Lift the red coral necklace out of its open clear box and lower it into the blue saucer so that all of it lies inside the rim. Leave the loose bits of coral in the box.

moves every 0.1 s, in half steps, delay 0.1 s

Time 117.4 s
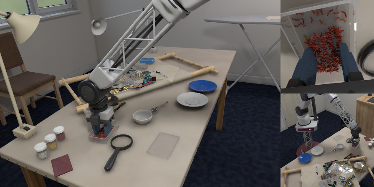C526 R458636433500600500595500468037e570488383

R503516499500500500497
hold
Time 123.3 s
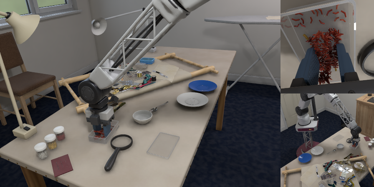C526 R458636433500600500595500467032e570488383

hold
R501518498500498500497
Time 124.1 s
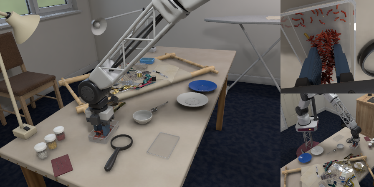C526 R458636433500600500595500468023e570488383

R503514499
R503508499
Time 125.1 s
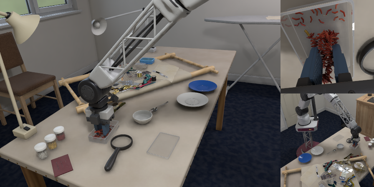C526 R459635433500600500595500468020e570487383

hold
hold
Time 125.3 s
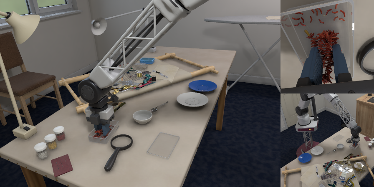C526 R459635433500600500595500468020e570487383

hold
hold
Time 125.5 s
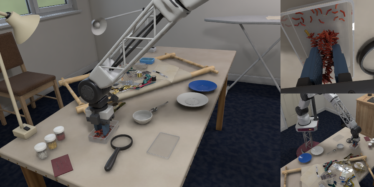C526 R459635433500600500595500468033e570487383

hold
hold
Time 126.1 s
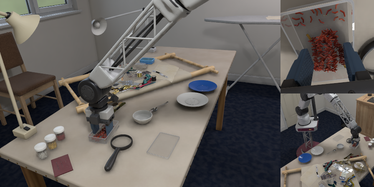C526 R459635433500600500595500468051e570487383

R509500522
R509502527
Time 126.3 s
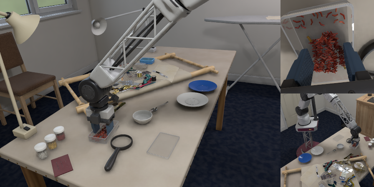C526 R460635435500600500595500468051e571488384

R507504522
R503506511
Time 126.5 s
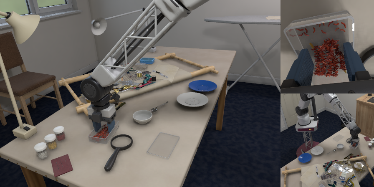C526 R460636438500600500595500468051e571488385

R501508503
R500510500
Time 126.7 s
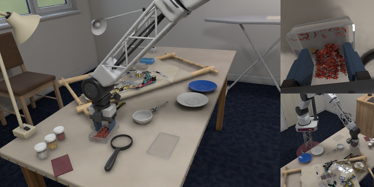C526 R460636438500600500595500468051e571488386

R500510500
R500508500
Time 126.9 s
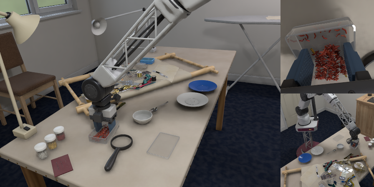C526 R460637438500600500595500468052e571489386

hold
hold
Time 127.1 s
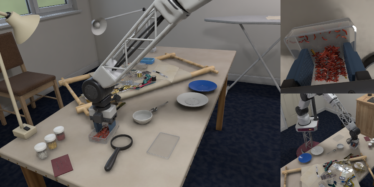C526 R460637438500600500595500468051e570489386

hold
R500502500500500500460
R500502500500500500460
R500502500500500500460
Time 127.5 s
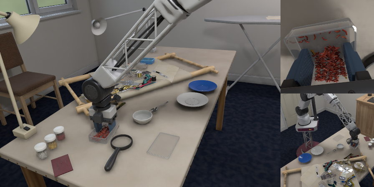C526 R460637438500600500595500468051e570489386

hold
R500500500500500500490
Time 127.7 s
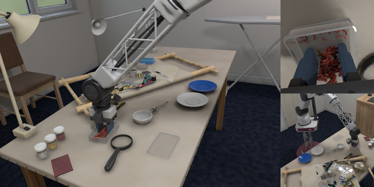C526 R460638438500600500595500468024e570489386

R500498500500500500476
R500500500
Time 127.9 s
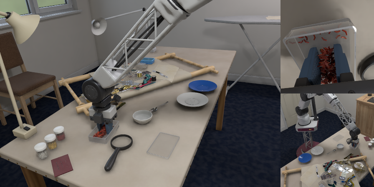C526 R460638438500600500595500468024e570489386

hold
hold
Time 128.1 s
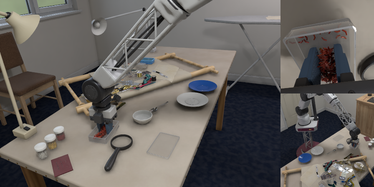C526 R460638438500600500595500468024e570489386

hold
hold
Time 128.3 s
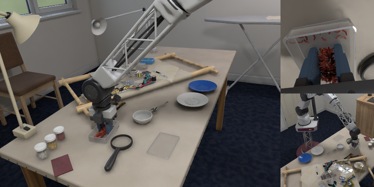C526 R460638438500600500595500468024e570489386

hold
hold
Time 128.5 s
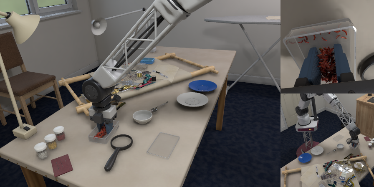C526 R460638438500600500595500468024e570489386

hold
hold
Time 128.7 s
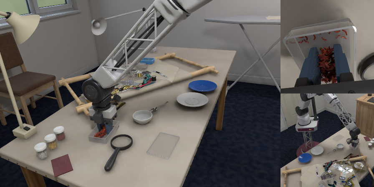C526 R460638438500600500595500468022e570489386

hold
R500496500
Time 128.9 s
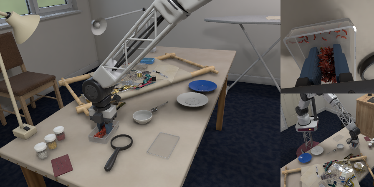C526 R460638438500600500595500468022e570489386

R500488500
R500474500
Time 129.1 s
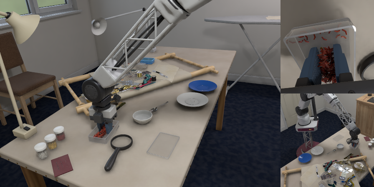C526 R460637438500600500595500468022e571488386

R500460500
R500446500
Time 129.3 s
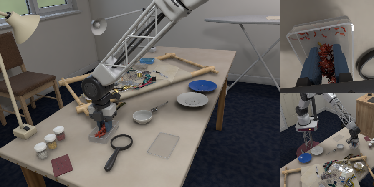C526 R461633438500600500595500468021e572486385

R500434500
R500426500
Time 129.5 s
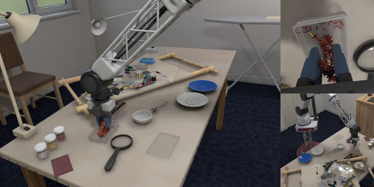C526 R461626438500600500595500468021e574483384

R497426501
R500438500
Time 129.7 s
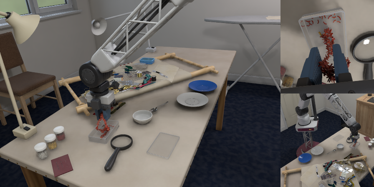C526 R460618438500600500595500468021e577480383

R500456500
R500474500
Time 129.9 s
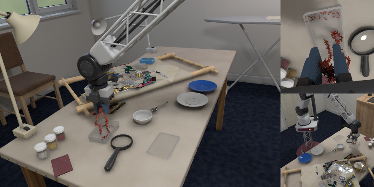C526 R460613438500600500595500468020e579477382

R500488500
hold
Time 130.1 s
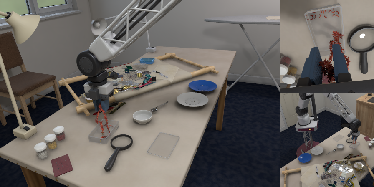C526 R460612438500600500595500468020e579477382

hold
hold
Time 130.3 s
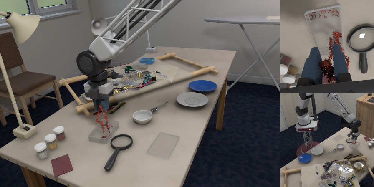C526 R460612438500600500595500468020e579477382

hold
hold
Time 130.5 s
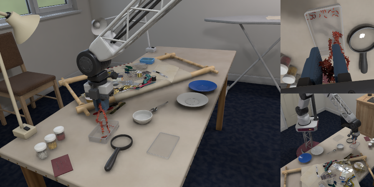C526 R460612438500600500595500468019e579477382

hold
hold
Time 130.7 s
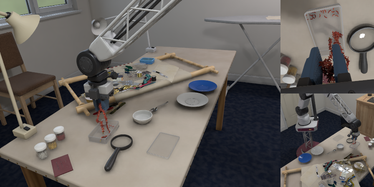C526 R460612438500600500595500468019e579477382

hold
hold
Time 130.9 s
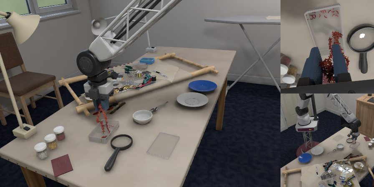C526 R460612438500600500595500468019e579477382

R500488500
R500474500
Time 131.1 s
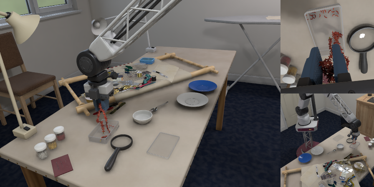C526 R461611438500600500595500468019e579477382

R500456500
R500442500
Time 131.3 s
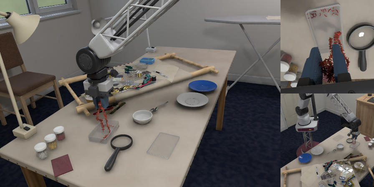C526 R461607438500600500595500468019e581475381

R500420500
R500406500
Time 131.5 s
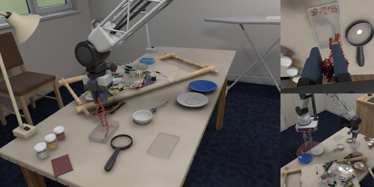C526 R461599438500600500595500468019e583472380

R500398500
R500400500
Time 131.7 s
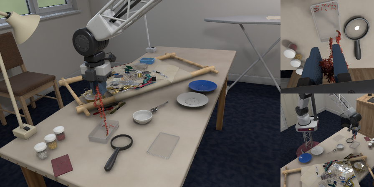C526 R461589438500600500595500468019e587468378

R500406500
R500418500
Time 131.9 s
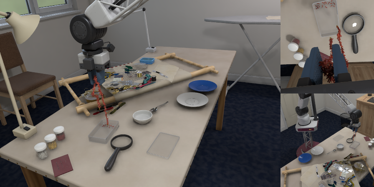C526 R460578438500600500595500468019e590465377

R500442500
R500462500
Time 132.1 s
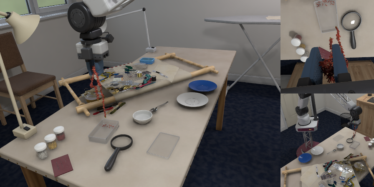C526 R461572438500600500595500468019e592463376

R500480500
hold
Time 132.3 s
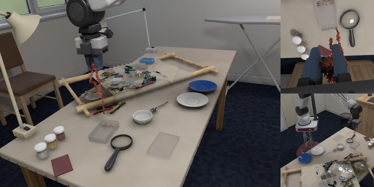C526 R461569438500600500595500468019e592462376

hold
hold
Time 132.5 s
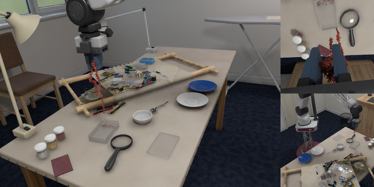C526 R461569438500600500595500468019e592462376

hold
R511500510
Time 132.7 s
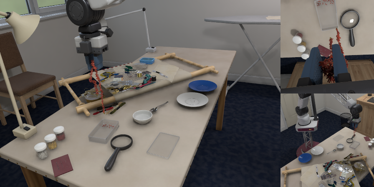C526 R461569438500600500595500468019e592462376

R526500520
R546500537
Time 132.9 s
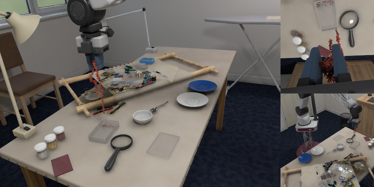C526 R463569440500600500595500468019e594461376

R564500551
R578500563
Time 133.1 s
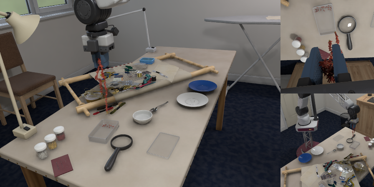C526 R469569445500600500595500468019e597460378

R585500566
R590500569
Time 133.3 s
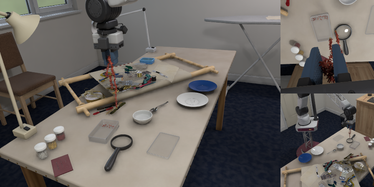C526 R478569452500600500595500468019e602457380

R589502571
R589498571
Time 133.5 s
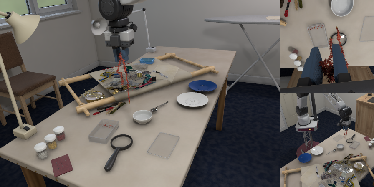C526 R487569459500600500595500468019e608455382

R588500570
R589498571
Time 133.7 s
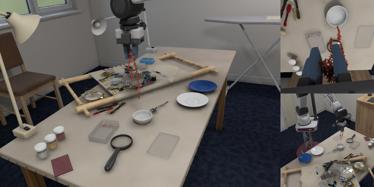C526 R497569466500600500595500468019e612454384

R589500571
R590500569
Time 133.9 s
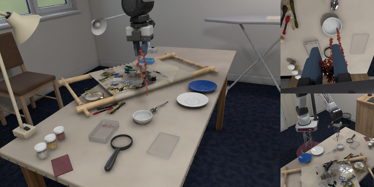C526 R506569474500600500595500468019e617452386

R588500570
R588500570
